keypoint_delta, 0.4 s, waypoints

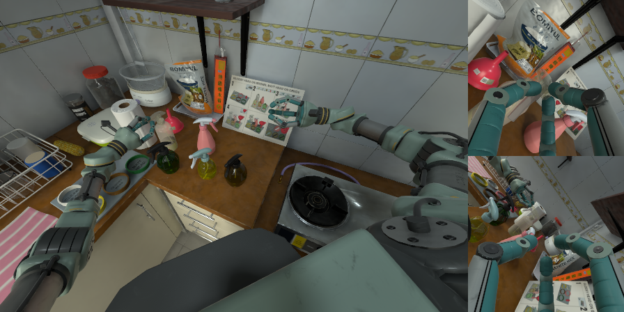R 139 374 537, -99 -1 16, 15 -37 92, 26, tips 0 -21 147, 18 10 146, -18 11 146. L -354 459 588, 37 0 93, 14 -99 -5, 11, tips 0 12 146, 13 -8 145, -13 -4 146. Base. Head -22 49. Camera 673, 0 75 66, 100 0 0

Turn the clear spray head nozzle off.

R500500500501499505499502496t500500500i500500500m500500500 L500500500501487500498513501t500508500i506496501m494495500 B500500500
